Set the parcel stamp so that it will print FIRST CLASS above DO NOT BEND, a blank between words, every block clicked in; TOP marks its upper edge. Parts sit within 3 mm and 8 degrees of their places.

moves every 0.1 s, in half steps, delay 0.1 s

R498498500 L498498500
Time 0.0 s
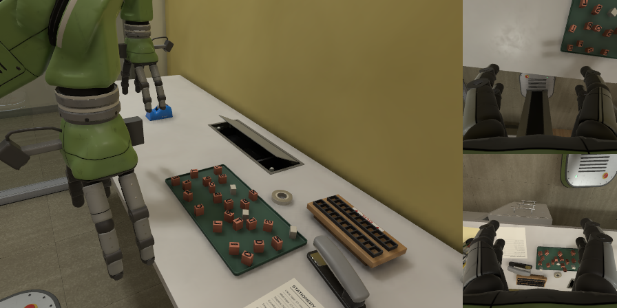C529 R467571329500600500439500579126t518426647i518574647m482574647r482426647e397536344 L448571450500600500561500421127t518574647i518426647m482426647r482574647e374524435

B502500498
B509501493
L498500502 B518501486
B526502479
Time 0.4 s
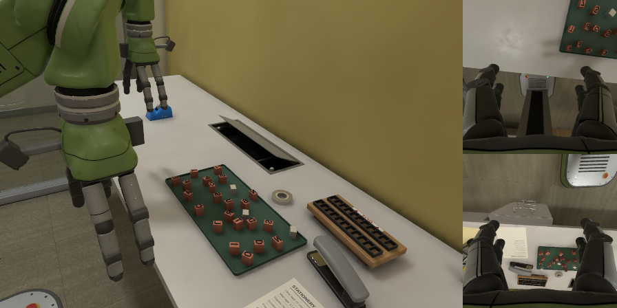C529 R468571328500600500440500580126t518426647i518574647m482574647r482426647e398536345 L450570449500600500560500420127t518574647i518426647m482426647r482574647e376524436

R503502506 B534502473
B542502467
B548502462
B552502458
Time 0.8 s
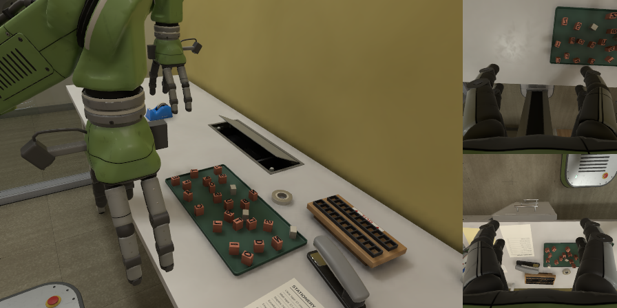C529 R476571328500600500447500585126t518426647i518574647m482574647r482426647e406536349 L469571450500600500553500415127t518574647i518426647m482426647r482574647e391524442

B555502456
B557502454
B558502453
B556502454
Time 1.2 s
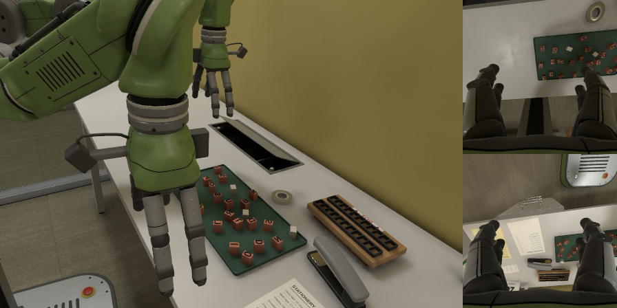C529 R487571325500600500459500591126t518426647i518574647m482574647r482426647e420536355 L496571447500600500541500409127t518574647i518426647m482426647r482574647e417524449

B555503456
B551503459
B546502463
B540502468
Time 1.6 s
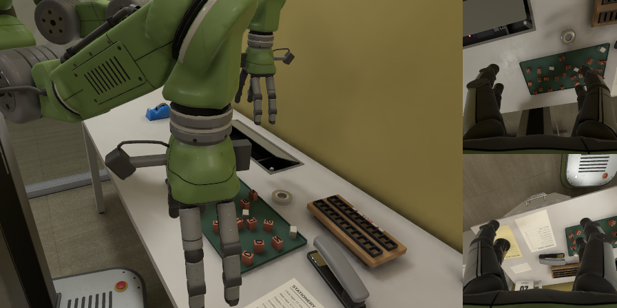C529 R498571321500600500471500596126t518426647i518574647m482574647r482426647e435536360 L523571441500600500529500404127t518574647i518426647m482426647r482574647e445524453

B533502473
B525501480
B516501487
B507501494
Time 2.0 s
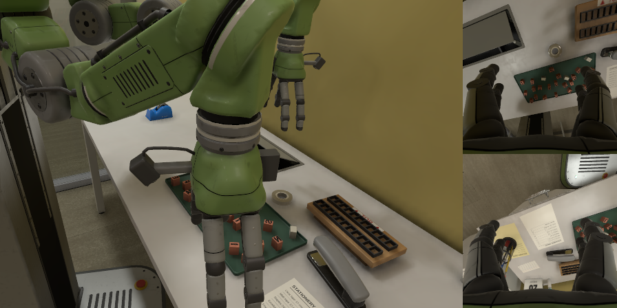C529 R504571318500600500478500598126t518426647i518574647m482574647r482426647e445536361 L537571436500600500522500402127t518574647i518426647m482426647r482574647e462524453

hold
hold
hold
hold
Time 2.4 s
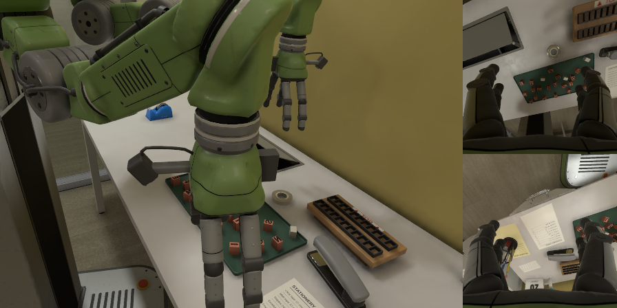C529 R503571318500600500479500598126t518426647i518574647m482574647r482426647e446536362 L537571435500600500521500402127t518574647i518426647m482426647r482574647e464524453

hold
L500500516500496500500
L494498533500492500500
L488496563500486500500
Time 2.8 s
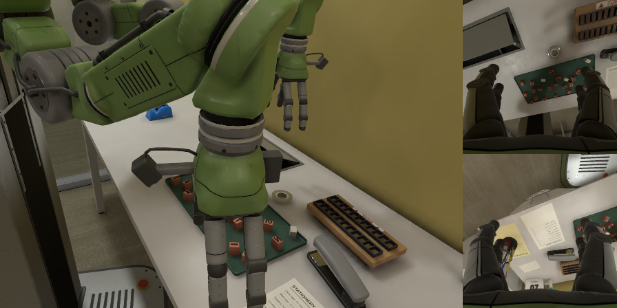C529 R504571318500600500479500598126t518426647i518574647m482574647r482426647e446536361 L538571437500600500523500403127t518574647i518426647m482426647r482574647e464524453

L484498593500480500500
L475500624500474500500
L464500641500468500500
L454498647500464500500
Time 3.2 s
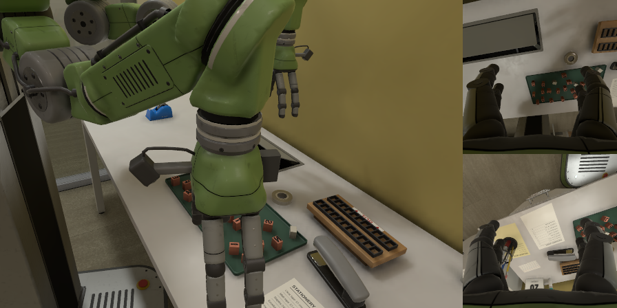C529 R503571318500600500479500598126t518426647i518574647m482574647r482426647e446536361 L533571458500600500538500408127t518574647i518426647m482426647r482574647e459525461

L444498646500462500500e456516547
L430500638502462500500e455526541
Re500500500 L421500631502462502500e455528537
L416498623502462502500e454522531
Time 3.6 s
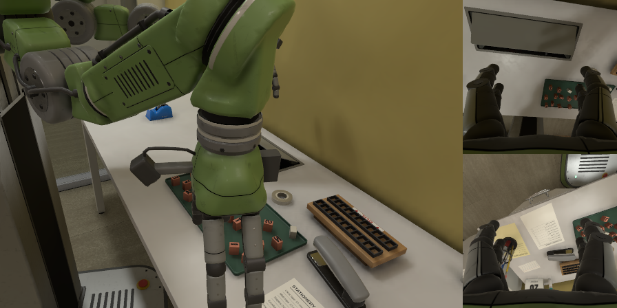C529 R503571318500600500479500598126t518426647i518574647m482574647r482426647e446536361 L521571488501600499562499422127t518574647i518426647m482426647r482574647e449529471

L413500616502462502500e457516525
L419500615502462502500e467512526
L429500616502462502500
L432500610502462502500
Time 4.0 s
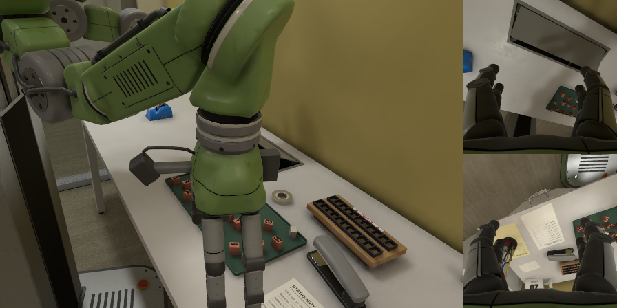C529 R503571318500600500479500598126t518426647i518574647m482574647r482426647e446536361 L503571512501600499581499442127t518574647i518426647m482426647r482574647e440533477

L431500602502464502500
L435498587502470500500
L443498568502476500500
L458500543502482502500
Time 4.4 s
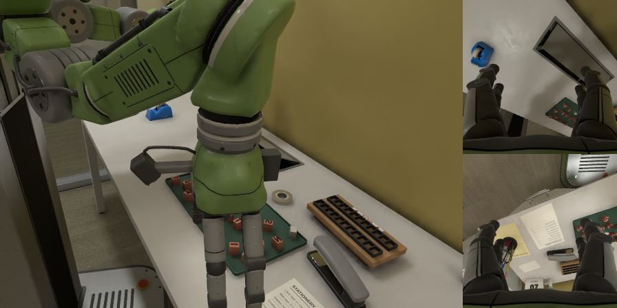C529 R503571318500600500479500598126t518426647i518574647m482574647r482426647e446536361 L489571532501600499593499463127t518574647i518426647m482426647r482574647e436533483

L475500523502490502500
L489498509500496500500
L496498503
hold
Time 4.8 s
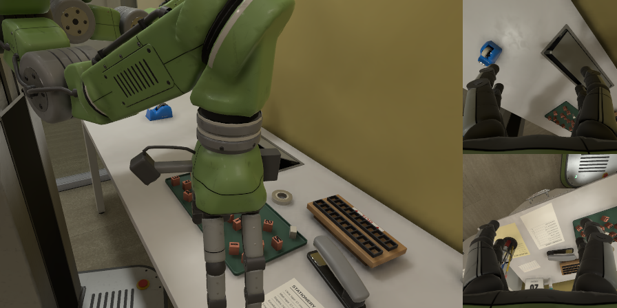C529 R503571318500600500479500598126t518426647i518574647m482574647r482426647e446536361 L485571537500600499595499470127t518574647i518426647m482426647r482574647e435533484

hold
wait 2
L496498498
hold
hold
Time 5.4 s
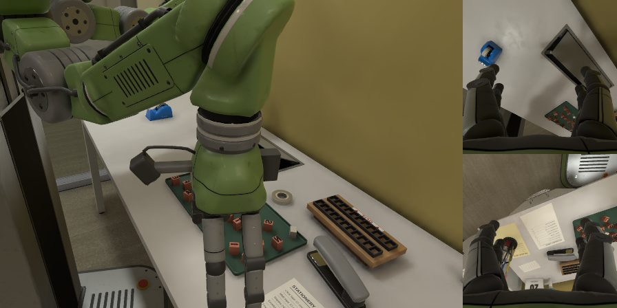C529 R503571318500600500479500598126t518426647i518574647m482574647r482426647e446536361 L485571537500600499595500470127t518574647i518426647m482426647r482574647e434533484

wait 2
R498502500500498500500
R502506502500496502500
R503512504500492504500
R505518507499488506500
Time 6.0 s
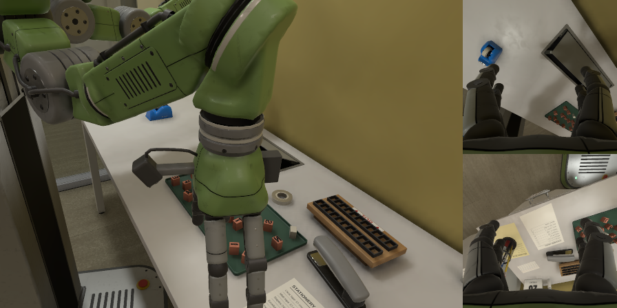C529 R504572318499600500477500597126t518426647i518574647m482574647r482426647e446536361 L485571537500600499595500470127t518574647i518426647m482426647r482574647e434533484

R509524509501484506500e506496501
R513528512501480508500e506494501
R516532516499476508500e508500501
R518538518497474508500e508508503
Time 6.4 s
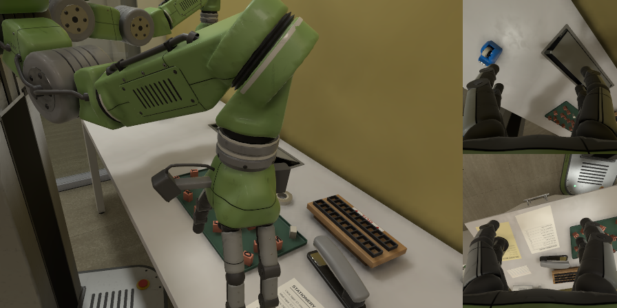C529 R506577320493600499464498593126t518426647i518574647m482574647r482426647e448536361 L485571537500600499595500470127t518574647i518426647m482426647r482574647e434533484

R524540521493472507500e509508505
R529538526491472507500e509508507
R533536530487472504500e507510509
R535530530482472502500
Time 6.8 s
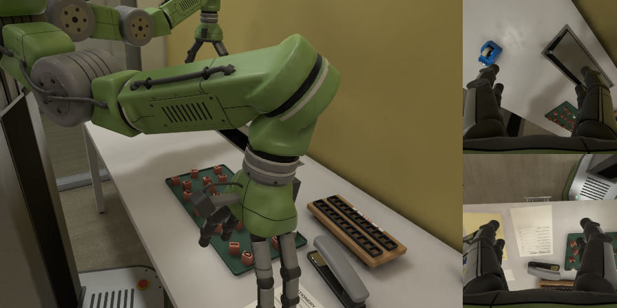C529 R512586325488599492446500584126t518426647i518574647m482574647r482426647e450537362 L485571537500600499595500470127t518574647i518426647m482426647r482574647e434533484

R534524532478472499500
R536516535476470497500
R536512539474468497500
R537506543470466494500
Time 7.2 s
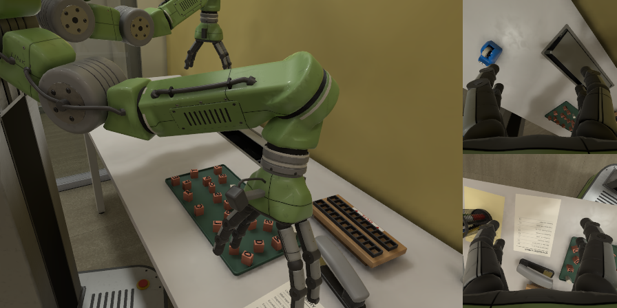C529 R520591332492596474429513570126t518426647i518574647m482574647r482426647e450541365 L485571537500600499595500470127t518574647i518426647m482426647r482574647e434533484

R537502547469462492500
R534498553467458490500
R533494559465452490500
R532488564465448490500
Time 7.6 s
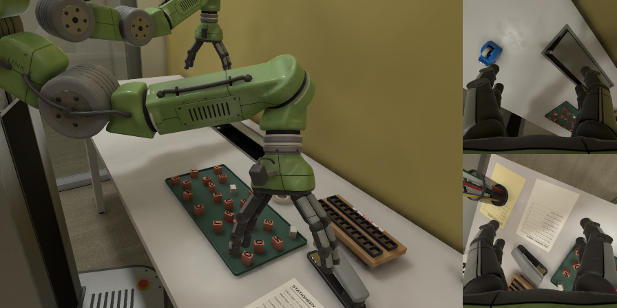C529 R528591342508587451414531541126t518426647i518574647m482574647r482426647e447545368 L485571537500600499595500470127t518574647i518426647m482426647r482574647e434533484

R531482572463444491500
R531476578457434491500
R530466582444420495500
R528452586421402504500
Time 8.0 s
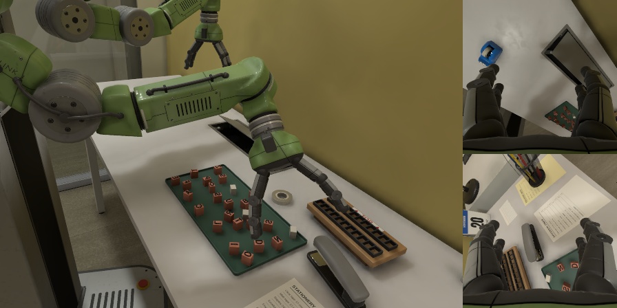C529 R536586358539568438410541489126t518426647i518574647m482574647r482426647e440548369 L485571537500600499595500470127t518574647i518426647m482426647r482574647e434533484

R526440584399394516500
R519440577384400522500
R511444572376412523500
R503448575373424520500
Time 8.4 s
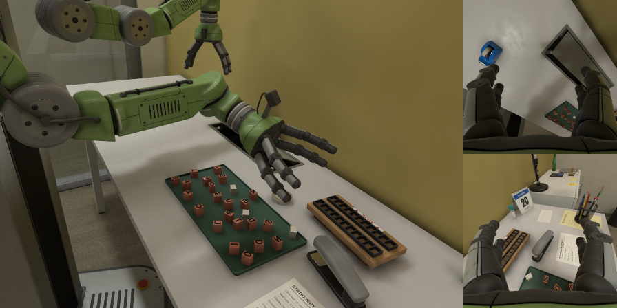C529 R541573376579529446445492417126t518426647i518574647m482574647r482426647e432548364 L484571537500600499595500470127t518574647i518426647m482426647r482574647e434533484

R494452582367434516500
R487454591360440509500
R477458606353444500500
R469462621352446490500
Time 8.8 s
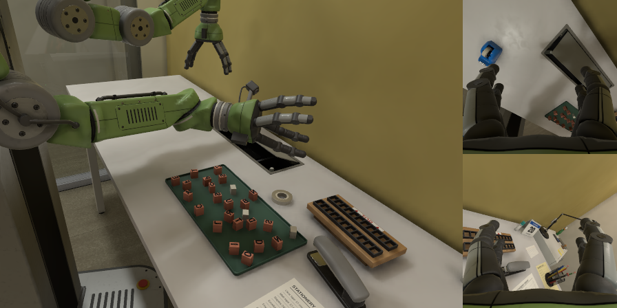C529 R540562396597497477485415450126t518426647i518574647m482574647r482426647e427546358 L485571537500600499595500470127t518574647i518426647m482426647r482574647e434533484

R466468627364448479500
R471476621388450474500
R478482610415452473500
R490484594440456478500
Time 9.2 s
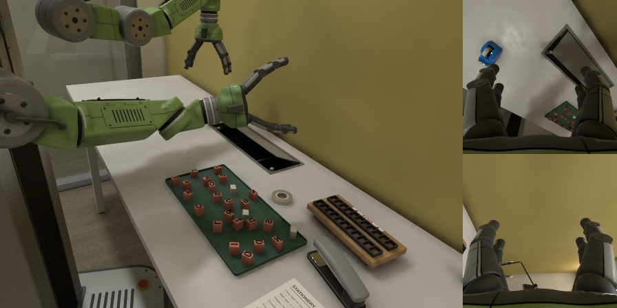C529 R533555424595481526474408529126t518426647i518574647m482574647r482426647e424543354 L484571537500600499595500470127t518574647i518426647m482426647r482574647e434533484

R502484579459458487500
R510482566473460493500
R514482552480462498500
R515484540482464500500e513526528
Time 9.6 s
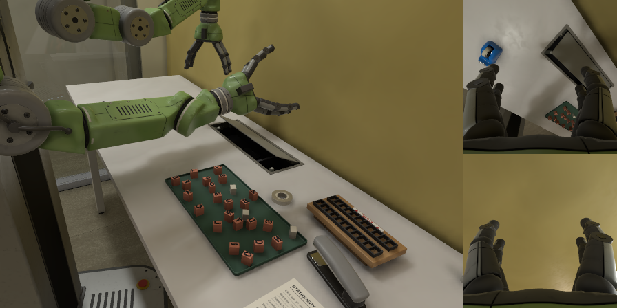C529 R533552442580483557454422542126t518426647i518574647m482574647r482426647e424548357 L484571537500600499595500470127t518574647i518426647m482426647r482574647e434533484

R514488534477462503500e518520530 Le500498500
R514498534471458504500
R513512528461454509500
R512528518452452516500e536454535
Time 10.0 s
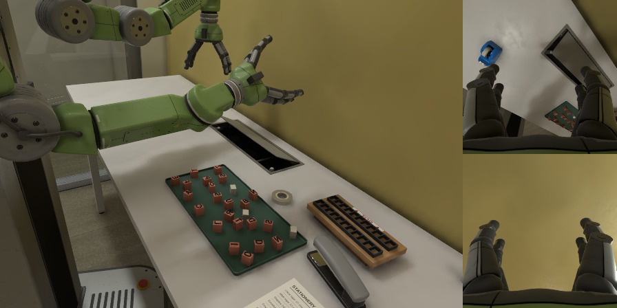C529 R533547448568483571443427537126t518426647i518574647m482574647r482426647e426552360 L485571537500600499595500470127t518574647i518426647m482426647r482574647e434533484

R510546501447456520500e537466531
R508548481449464518500
R502536468460474511500
R496522463467478506500
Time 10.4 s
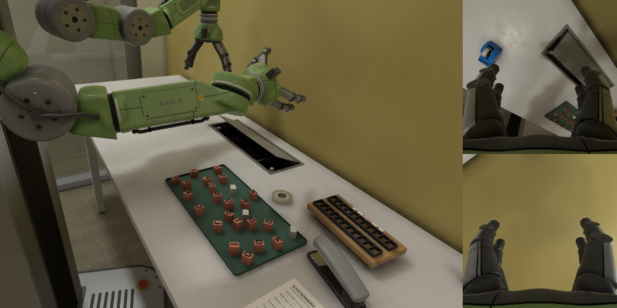C529 R534554448547513588438434543126t518426647i518574647m482574647r482426647e432546366 L485571537500600499595500470127t518574647i518426647m482426647r482574647e434533484

R495526457467482508500
R496530453465484510500
R494532451462484511500
R492536449462486513500
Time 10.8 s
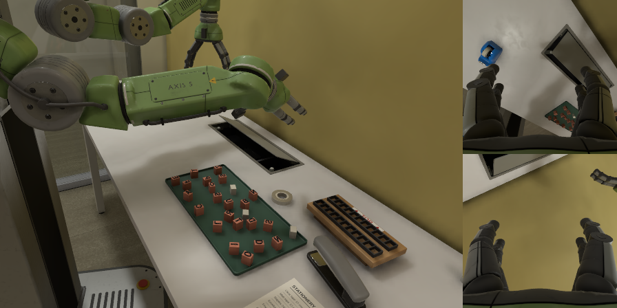C529 R533561439534537587436442550126t518426647i518574647m482574647r482426647e436542368 L484571537500600499595500470127t518574647i518426647m482426647r482574647e434532484

R490542452460488515500
R487544456457488519500
R483544462455490523500e543550507
R478546467455492525500e506484501
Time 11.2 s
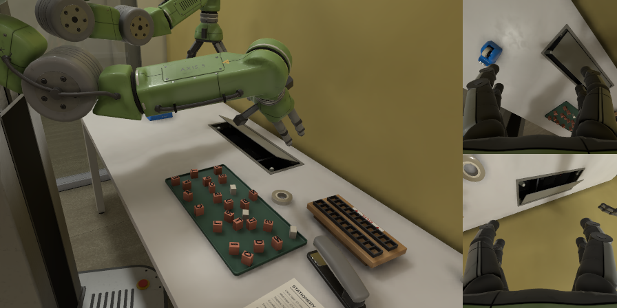C529 R531571429521563575437450559126t518426647i518574647m482574647r482426647e442539369 L485571537500600499595500470127t518574647i518426647m482426647r482574647e434532484

R473542472444494527500e547540514
R470526478430496530500
R466520480418496530500e550482522 Le502512502
R468504478407496533500
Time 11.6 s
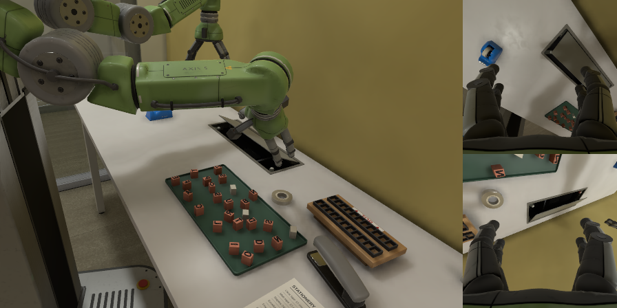C529 R526582424514571569441450563126t518426647i518574647m482574647r482426647e442532369 L485570537500600499595500469127t518574647i518426647m482426647r482574647e434531484

R469498474395494537500e576488536
R475484475384492540500e596496542
R477476473376492543500
R474472467363494546500e557492527 Le502508500
